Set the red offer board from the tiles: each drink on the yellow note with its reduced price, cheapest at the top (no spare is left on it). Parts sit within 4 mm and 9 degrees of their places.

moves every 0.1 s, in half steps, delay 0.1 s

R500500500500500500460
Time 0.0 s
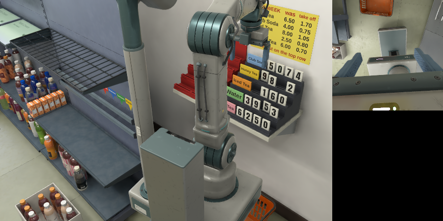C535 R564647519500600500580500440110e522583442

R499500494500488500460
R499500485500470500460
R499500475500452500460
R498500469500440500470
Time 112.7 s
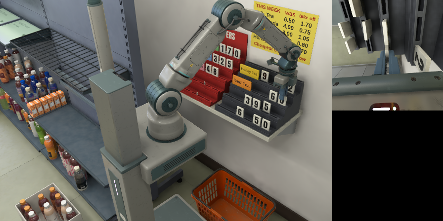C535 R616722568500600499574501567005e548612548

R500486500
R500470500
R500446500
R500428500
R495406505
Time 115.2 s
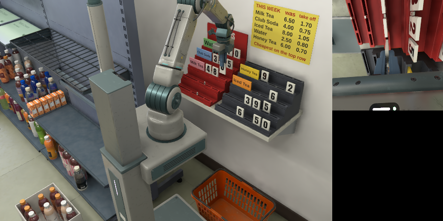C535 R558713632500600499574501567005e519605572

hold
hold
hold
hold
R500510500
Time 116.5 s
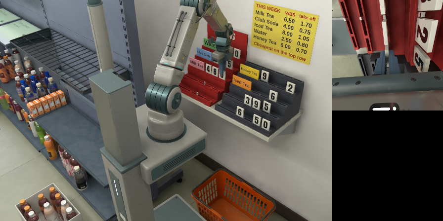C535 R558722632500600499574501567005e521609575

hold
R500500498500500500520
hold
hold
hold
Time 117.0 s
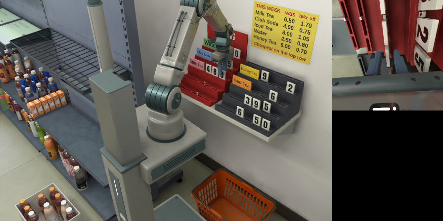C535 R558722632500600499574501567025e521609575

hold
hold
hold
hold
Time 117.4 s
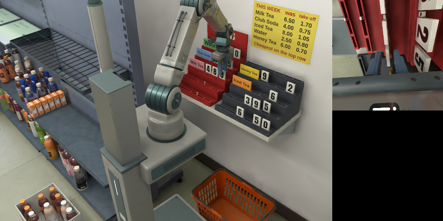C535 R558722632500600499574501567025e521609575

hold
R500488500
R500476500
R500456500
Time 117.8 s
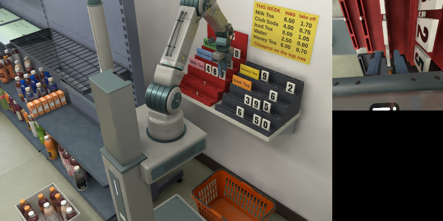C535 R558721632500600499574501567025e520608574

R502442498e481478482
R520432492
R540434484
R565452472
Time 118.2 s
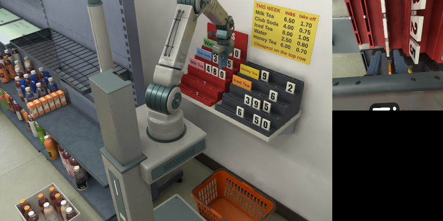C535 R560709631500600499574500568025e518603570

R580472467
R587490463
R589498465
R580504467
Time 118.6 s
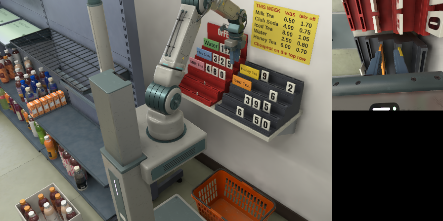C535 R576704625500600499574501567025e526605567

R565508472
R545510480
R529510488
R515508495
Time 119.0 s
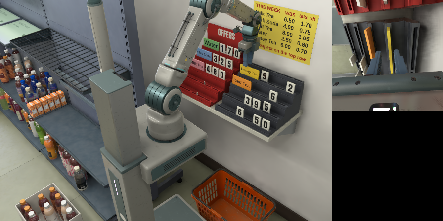C535 R588706619500600499574501567025e531608566

hold
hold
hold
hold
R500512500
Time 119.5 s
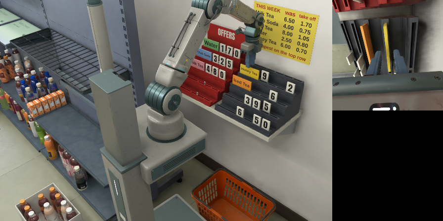C535 R589706619500600499574501567025e532608566

R500524500
R498530500
R500524500
R500516500
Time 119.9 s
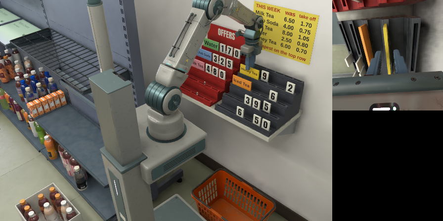C535 R589711619500600499574501567025e533610567

R500510500
hold
hold
R500500500500500500475
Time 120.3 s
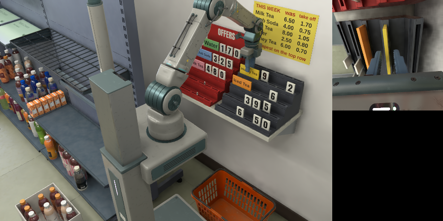C535 R589713619500600499574501567025e533610568

hold
hold
hold
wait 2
R500488500
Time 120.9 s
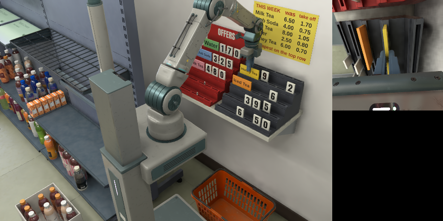C535 R589713619500600499574501567005e533610568

R500472500
R500450500
R494436501
R471432514
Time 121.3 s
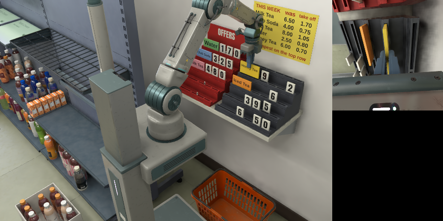C535 R589704619500600499574501567005e531607566

R441442529
R416468540
R407492547
R405510548e453490519
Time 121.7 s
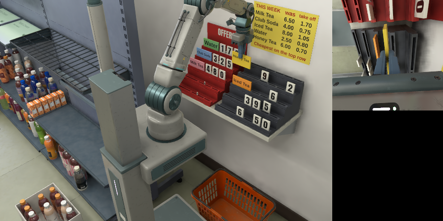C535 R575697627500600499574501567005e523603565

R402514550
R402516550
R403516548
R405516548
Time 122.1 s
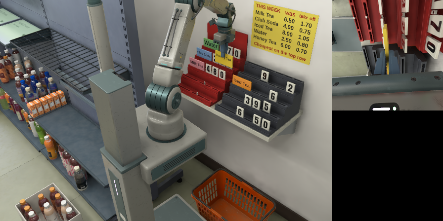C535 R555700637500600499574501567005e514602570

R402516550
R402516550
R403518548
R405522548
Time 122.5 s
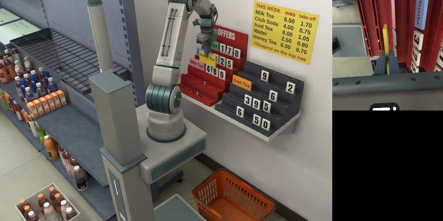C535 R535703647500600499574501567005e507603575

R407528545
R423546539
R441564531
R468570518
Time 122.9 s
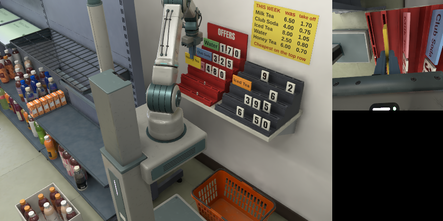C535 R520712655500600499574501568005e502608583

R487564505
R498546500
R500530498
hold
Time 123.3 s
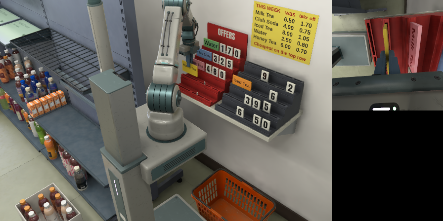C535 R518722656500600499574501567005e503612587

R500504498
hold
hold
R500510500
R500522500
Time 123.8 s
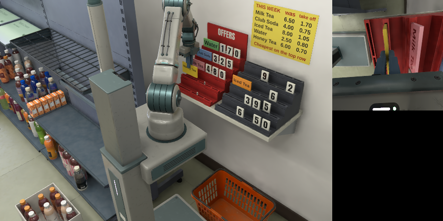C535 R518723656500600499574500567005e503613587

R500528500e496512511
R500526500
R500526500
R502526498502500500500
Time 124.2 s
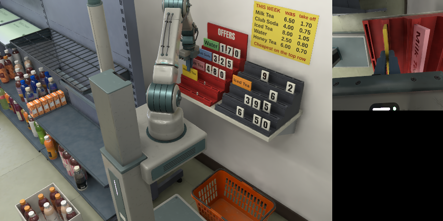C535 R518729656500600499574500568005e502615590

R502518500
hold
hold
hold
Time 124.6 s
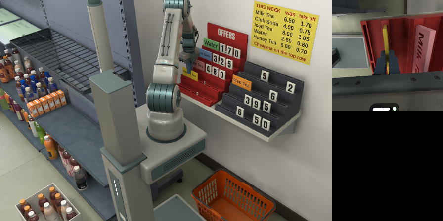C535 R518731656500600500574500568005e503616591

R500500500500500500520
hold
hold
hold
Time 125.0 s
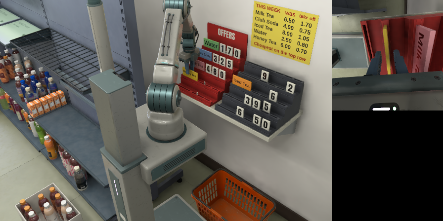C535 R518731656500600499574500568025e503616591

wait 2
R500486498
R503474496
R518464481
R534466462
R557472442500502500500
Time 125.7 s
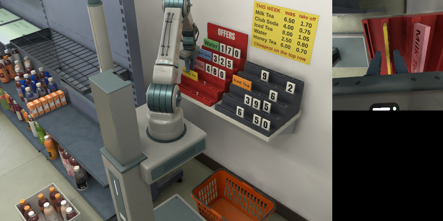C535 R520726654500600500574500568025e504612586

R572484429
R579494420498502500500
R580498418500502500500
R578500418500504500500
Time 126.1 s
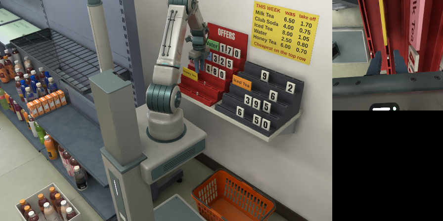C535 R534723639500600499575500567025e511606577

R577500420
R577500420498502500500e528484465
R579500420498502500500e526486464
R580498418
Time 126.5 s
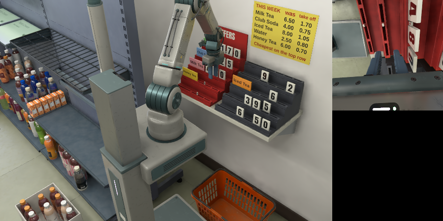C535 R549723623500600499576500565025e517602569

R580500418500504500500
R580500418
R579500420
R577500420500502500500
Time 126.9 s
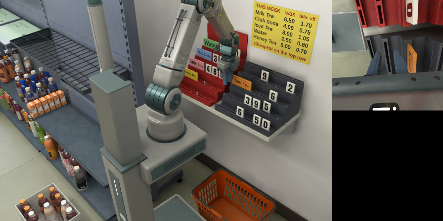C535 R565723606500600500577500564025e525601561

R577500420500504500500
R577500420
R580500418498502498500
R580500418498502498500
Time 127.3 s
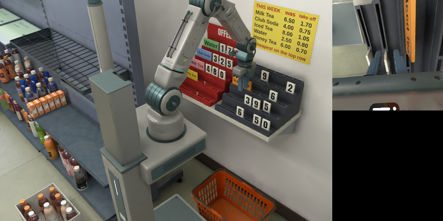C535 R581723590500600500578501562025e532602553

R577500422500504500500
R567502430e533512476
R557506440500502500500
R541508459
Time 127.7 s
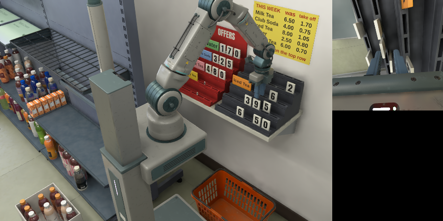C535 R595724574499600500579501561025e539604548

R528510473
R513508486
hold
hold
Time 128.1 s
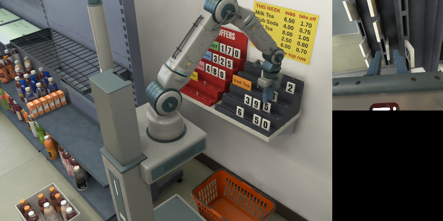C535 R600725569500600500580500561025e542605546

hold
hold
R500512500
R500524500
R500530498
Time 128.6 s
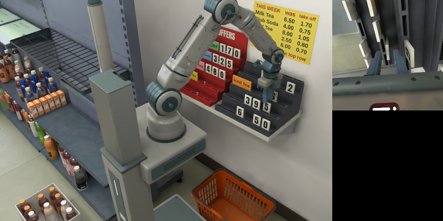C535 R600727569500600500580500561025e543606547

R500524498
R498516500
R500510500
hold
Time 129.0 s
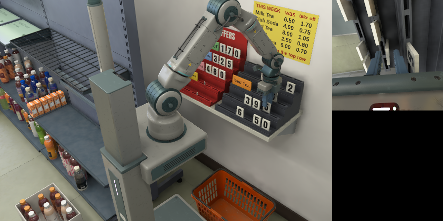C535 R600731569500600500580500561025e545608547

R500502500
hold
R500500500500498500475
hold
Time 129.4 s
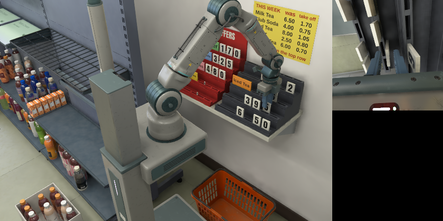C535 R600732569500600500579500561024e545608547

R500500500
hold
hold
hold
R500486500
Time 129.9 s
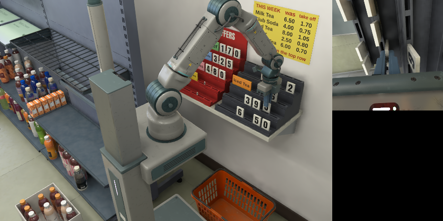C535 R600732569500600500579500561005e545608547

R500470500
R500448500
R498430500
R493412505
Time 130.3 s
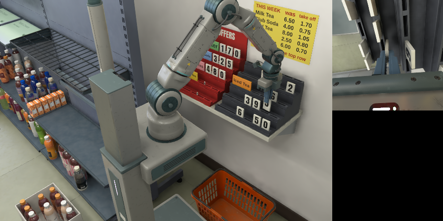C535 R600722569500600500579500561005e540604545

R485404515
R461426541
R438460565
R423492578498498502500
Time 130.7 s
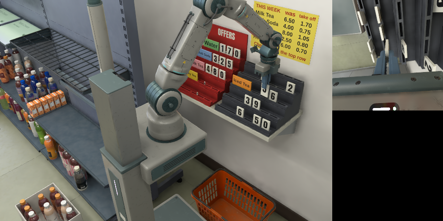C535 R593708577500600500579500561005e530597544

R420506582500496500500
R420514582500496500500
R420514582500496500500
R420516582
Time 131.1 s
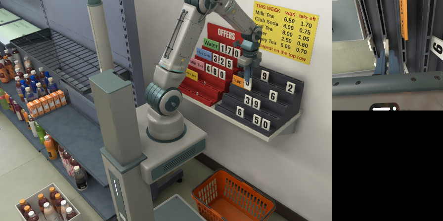C535 R577710593500600499577500563005e524596550

R421516580502498500500
R421514580502496502500e474506540
R421514580
R420514582500496500500
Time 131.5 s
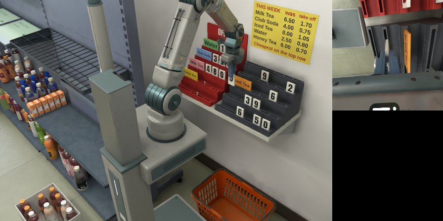C535 R561713610500600499576501565005e519597558

R421514580
R421514580
R421514580502498500500
R423516578500496500500
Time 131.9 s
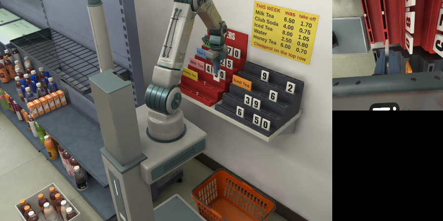C535 R545716626500600499575500566005e514600567

R428518575500496500500
R439522561
R454526546
R476524526
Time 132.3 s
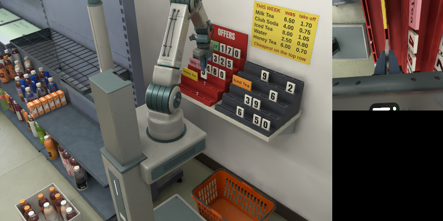C535 R533720639500600499574500567005e510605576

R492524509
R500514500
hold
hold
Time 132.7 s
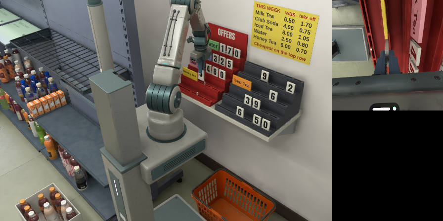C535 R532723640500600499574500567005e511607578

hold
R502510500
R502522500
R500528500
R500526500
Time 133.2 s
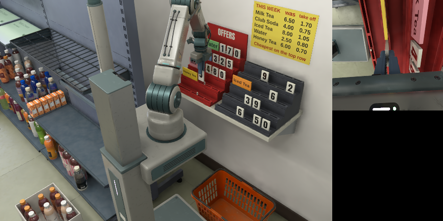C535 R532726640500600499574501567005e511608580

R500526498
R500526498
R500516500
hold
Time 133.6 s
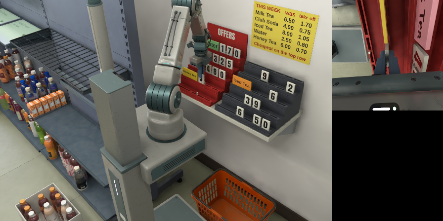C535 R532731640500600499574500567005e512610582

hold
R500500500
hold
R500500500500498500520
hold
R500500500500500500500
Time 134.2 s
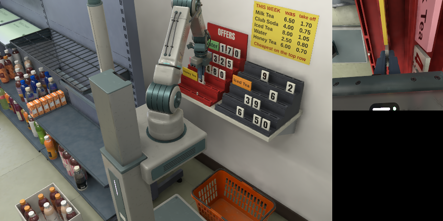C535 R532731640500600499573500568022e512610582

hold
hold
hold
R500486498
R503474495
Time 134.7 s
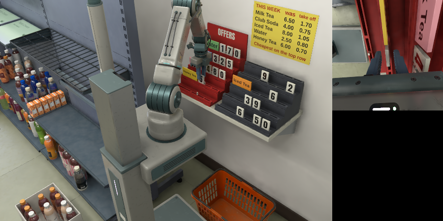C535 R532731640500600499574500568025e512610582

R518464481
R536464462
R557472440
R568484424
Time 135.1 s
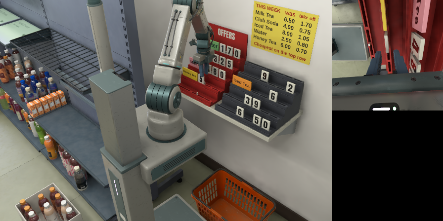C535 R538724634500600499574500568025e514605575

R576494415e525480456
R578498416
R578498416
R578500416
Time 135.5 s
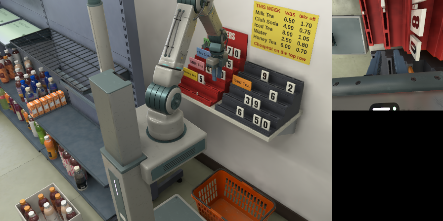C535 R553723616500600499574500568025e520602566

R578500416
R576500415
R576500415
R576500417
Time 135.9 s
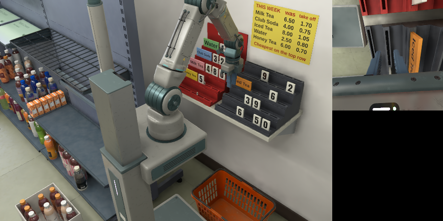C535 R569723599500600499574500568025e527600557

R568502426
R557504440
R539508457
R526510473
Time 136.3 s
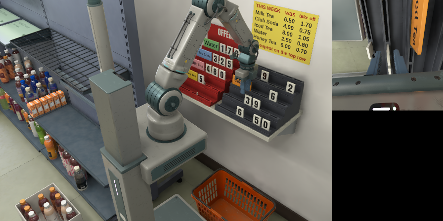C535 R580724586500600499574501568025e533601551

R513508486
hold
hold
hold
hold
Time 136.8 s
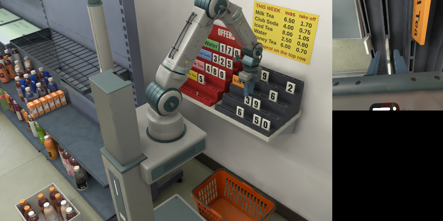C535 R582725585500600499574501568025e534602550

R500512500
R500524500
R500530498
R500526498
R500516498
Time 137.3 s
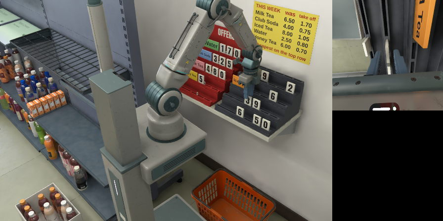C535 R582730585500600499574501568025e537604552

R500510500
hold
hold
hold
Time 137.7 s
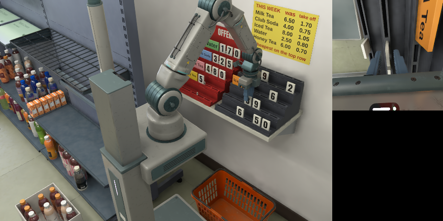C535 R582732585500600499574501568025e537605552

R500500500500500500475
hold
hold
hold
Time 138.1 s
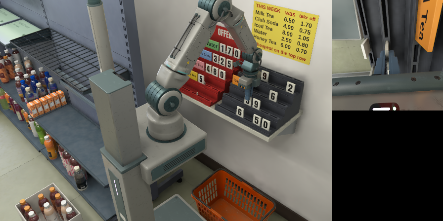C535 R582731585500600499574501568005e537605553

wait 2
R500486500
R500470500
R498446500
R493432505
